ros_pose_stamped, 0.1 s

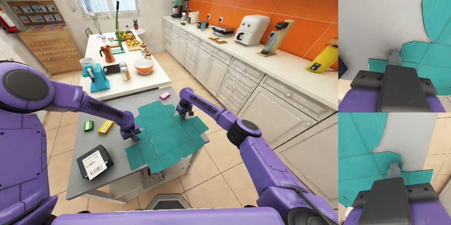R 625 -110 875, -1 3 -100, 46 -89 -3, 0. L 462 200 872, 1 -2 -100, 46 -89 2, 0. Base. Head -2 49. Camera 124 0 1497, 66 -2 -75, -3 -100 0
right_pose: {position: {x: 0.6253, y: -0.1105, z: 0.8748}, orientation: {x: -0.972, y: -0.235, z: 0.002, w: 0.015}}
right_gripper: {position: 0.0000}
left_pose: {position: {x: 0.4624, y: 0.1996, z: 0.8722}, orientation: {x: 0.972, y: 0.235, z: 0.004, w: 0.011}}
left_gripper: {position: 0.0000}
base: {forward: 0.0000, left: 0.0000, turn_left: 0.000}
head: {pan: -0.027, tilt: 0.851}

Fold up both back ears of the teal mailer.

right_pose: {position: {x: 0.6264, y: -0.1113, z: 0.8687}, orientation: {x: -0.972, y: -0.235, z: 0.004, w: 0.017}}
left_pose: {position: {x: 0.4670, y: 0.1932, z: 0.8757}, orientation: {x: 0.972, y: 0.236, z: 0.005, w: 0.019}}
left_gripper: {position: 0.0003}
base: {forward: 0.0001, left: 0.0000, turn_left: 0.000}
